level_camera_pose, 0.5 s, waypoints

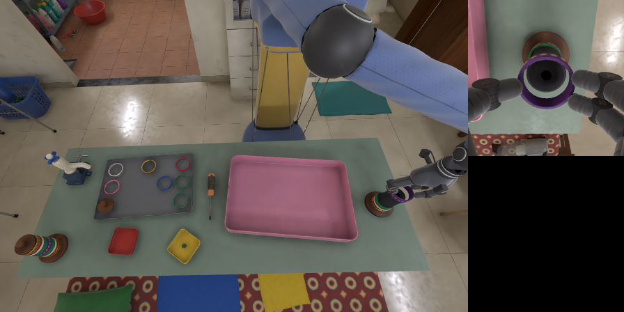R 572 746 250, 1 100 0, 100 -1 -5, 52, tips 0 -38 164, 15 37 166, -15 37 166. Base. Camera 914, -3 88 48, 100 4 0
R643686313501600500600499495052t500500500i500500500m500500500 B500500500

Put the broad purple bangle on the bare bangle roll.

R643693312501600500600499495038t500504498i500496499m500498500
